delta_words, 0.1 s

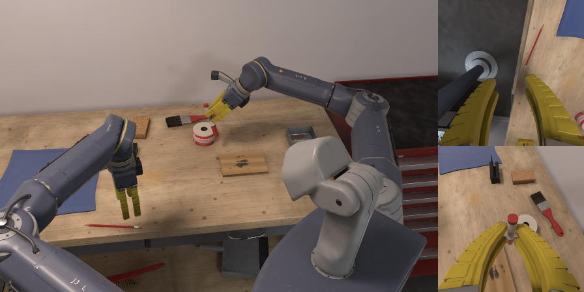R -9 897 1213, -61 78 13, 25 4 97, 14. L -227 885 789, 0 100 -1, -38 0 93, 55. Camera 1961, 1 65 76, 100 -2 0

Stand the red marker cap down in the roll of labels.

R left 12 away 36 tipaway 3 cw 2 tipleft 12 close 4 L left 17 down 24 away 16 ccw 14 close 8
